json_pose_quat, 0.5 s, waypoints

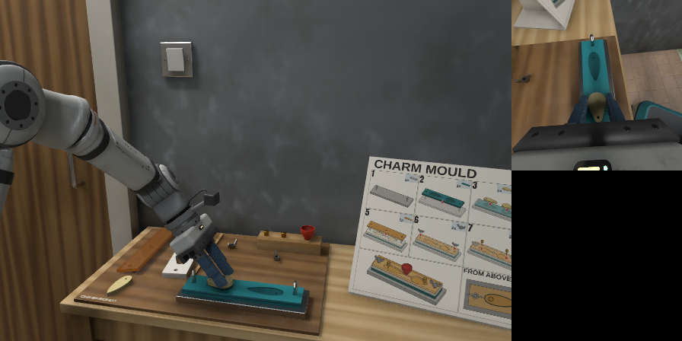R 576 37 60, 27 -53 -80, -89 -46 1, 34. Base. Camera 50 -509 498, 72 63 -28, 66 -75 0
{"arm": {"position": [0.576, 0.037, 0.060], "rotation": [0.165, 0.813, -0.491, 0.267], "gripper": 0.034}, "base": [0.000, 0.000, 0.000]}

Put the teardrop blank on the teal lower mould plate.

{"arm": {"position": [0.575, 0.037, 0.055], "rotation": [0.140, 0.827, -0.495, 0.229], "gripper": 0.024}}
